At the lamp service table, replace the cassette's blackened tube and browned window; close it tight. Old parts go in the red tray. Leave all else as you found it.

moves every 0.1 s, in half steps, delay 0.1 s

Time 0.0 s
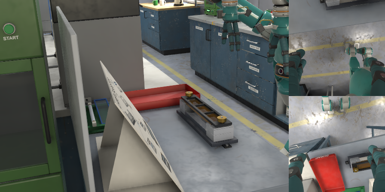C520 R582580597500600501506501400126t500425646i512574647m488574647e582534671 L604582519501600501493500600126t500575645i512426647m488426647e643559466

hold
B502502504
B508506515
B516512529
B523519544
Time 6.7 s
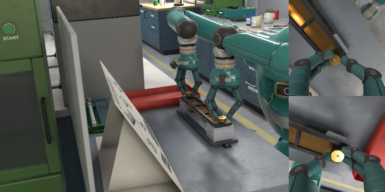C520 R539617570501600500430500571021t500480645i512517647m488519647e536556645 L558616505500600500594500465017t500516645i512486646m488478647e601568445

R501500502501380502500t500514494i500490496m500489496 L501502497500378500500t500497499i500504499m500509498
R501500502501378502500t500516493i500489495m500487495 L503502497502376499500t500496499i500505498m500510498
R498500501500384500500t500519492i500487495m500486495 L505504496501382497500t500496499i500507498e506480499
R498500501500412500500t500521491i500486495m500484494 L507504497501410497500t500496499i500509497m500509498
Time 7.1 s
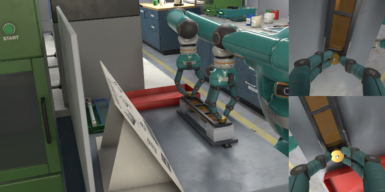C520 R539617570500600500400500492018t500481645i512516646m488517646e536556645 L557615506499600500587501549014t500513644i512484647m488481647e602564446

R498500501500440500500t500523489i500484494m500483493 L508504499499440498500t500497499m500508498
R498500501501456502500 L507504501501454497500t500505502i500503499m500502500
R498500501501460502500 L506504504501458497500t500506503i500504499
R498498501500460500500 L506504504501460497500t500506503m500500501
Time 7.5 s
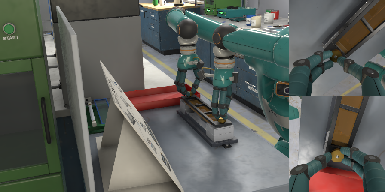C520 R539617570500600500417501444017t500482645i512515646m488517646e536556645 L558615505499600500551501586009t500510643i512482647m488486646e603562445

R498500501498454501500 L503504503501454497500t500503501i500506499
R497500499498428501500 L503504503501426497500t500501500i500507498
R496498500500404500500 L503504501502402499500i500508499e503484503
R496500500500416500500 L503504501502414499500i500508498
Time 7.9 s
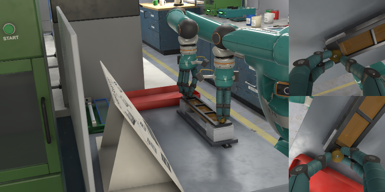C520 R539617571500600500445500416017t500482644i512515646m488517646e536556645 L558615505500600500514500599015t500516646i512482647m488486647e603560446

R497500499499442503500 L503504503502440499500
R497500499499456503500 L502504504499456498500i500507498
R496500500500460500500 L502504504499460498500
R495500498500460500500 L502504504502460499500
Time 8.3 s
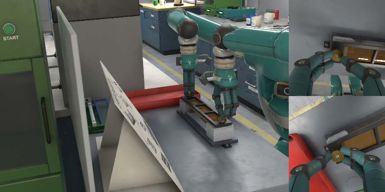C520 R539617571500600500492500400017t500482644i512515646m488517646e536557646 L558615505500600500465500594014t500516646i512485647m488486647e604558446

R497500497500454500500 L501504502502454499500
R497500497498426501500 L501504502502426499500t500499500e503486503
R495500498498398501500e504494498 L501504502502396499500t500498500
R497500497499382503500 L500504500500382500500
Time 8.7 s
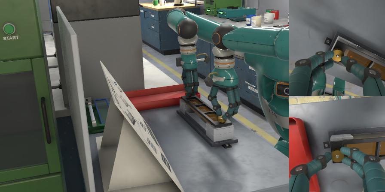C520 R539617571501600500531500405017t500482644i512515646m488517646e536557646 L558615505500600500432500573014t500517646i512486646m488486647e604556447

R496500495499378503500 L499504498500378500500t500497499
R496500495500378500500 L499506498500376500500i500502500
R496500495500380500500 L500506496500376500500t500498499e509474505
R498500494499378503500 L502506495500378500500i500499500
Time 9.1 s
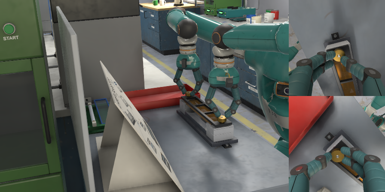C520 R539617571501600500593500463017t500482644i512516646m488517646e536556645 L558615506499600500400499494012t500516645i512489646m488486647e605551448

R498500494499378503500 L505506496502378499500i500498500
R499500494500378500500 L505506496501376497500i500497501
R500500496500384500500 L505506496501382497500t500497500i500497501e507472512
R500500496498410501500 L504506498502410499500t500497500
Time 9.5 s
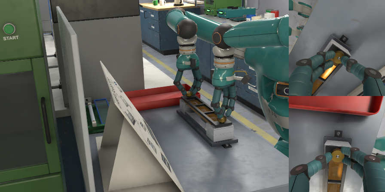C520 R538617571501600501587499549017t500482644i512516646m488517646e535557645 L558615505499600500442500418013t500516645i512488646m488486647e607546449

R500500496498440501500 L506506499502440499500
R500500496498456501500 L504506500501456497500i500499500
R501500497498460501500 L504506500501458497500
R501500497498460501500e504492498 L504506500500458500500
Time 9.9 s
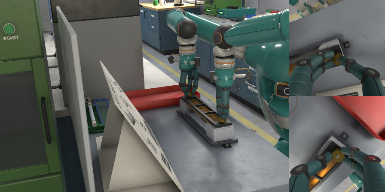C520 R538617570500600500551499586017t500483644i512516646m488518646e535557645 L558615505499600500490500401011t500514645i512486647m488486647e608542451

R501500497500464500500 L504506500500462500500t500501501
R501500497500478500500 L504506500501476497500m500500499
R501500497500492500500 Lt500502501
hold
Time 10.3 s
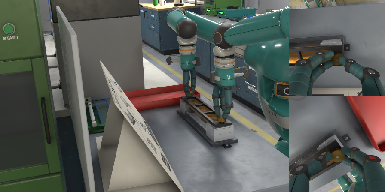C520 R539617570500600500529499596017t500483644i512516646m488518646e536556645 L558615505499600500515500401011t500513645i512486647m488485647e608540452

Lt500503501
hold
Lt500507501i500497500m500497500
L502504499500502500500t500516501i500490500m500490500
L502502499t500518501m500488500
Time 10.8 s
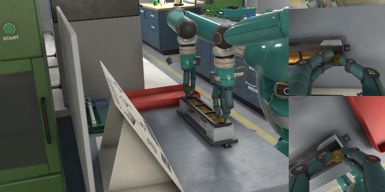C520 R539617570500600501528499596017t500483644i512516646m488518646e535556645 L558615505500600500516500401011t500513645i512485647m488485646e608540452

L496500495500506500500t500515501m500492501
L490498491500512500500t500502500m500497501
L491498493500526500500t500496500
L497500497500546500500m500501500
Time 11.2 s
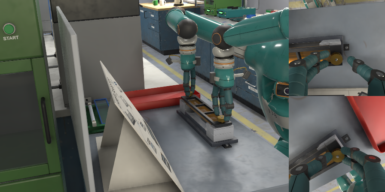C520 R539617570500600501528499596017t500483644i512516646m488518646e535556645 L557615504500600500511500401038t500531646i512476647m488475647e608541452

L500502500500576500500
L500504500499602498500
L498506501499614498500
L498508501500616500500e492524492
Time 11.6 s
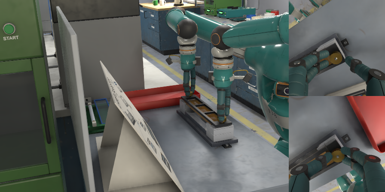C520 R539617570500600501528499596017t500483644i512516646m488518646e535556645 L557615504500600500460500408033t500526646i512476647m488475647e607545450

L500508500500616500500e494524492
L500506500500618500500e494524492
L500506500500618500500
L501506502500618500500
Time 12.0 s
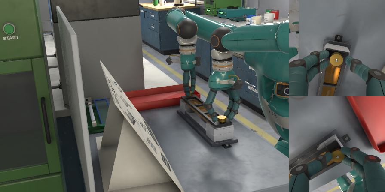C520 R539617570500600501528499596017t500483644i512516646m488518646e536556645 L556617504500600500404500471033t500526646i512476647m488475647e605551448

L501506502499618498500
L501502502499618498500
L500500500500616500500e498512496
L502500499500616500500
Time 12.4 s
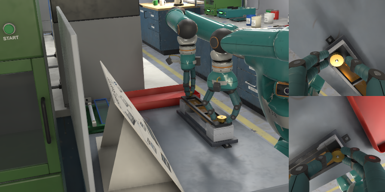C520 R539617570500600501528499596017t500483644i512516646m488518646e536556645 L557618504500600500416500554033t500526646i512476647m488475647e604556447

L502500499500618500500
L502500499500618500500
L500500500500618500500
L502500499499618498500
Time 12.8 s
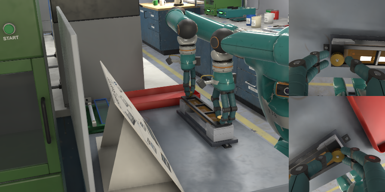C520 R539617570500600501528499596017t500483644i512516646m488518646e535556645 L557618504500600500486500599033t500526646i512476647m488475647e603560446

L502500499500618500500e497512499
L502500499500618500500
Ri500483493m500481493 L502500499500618500500
L499500498500616500500
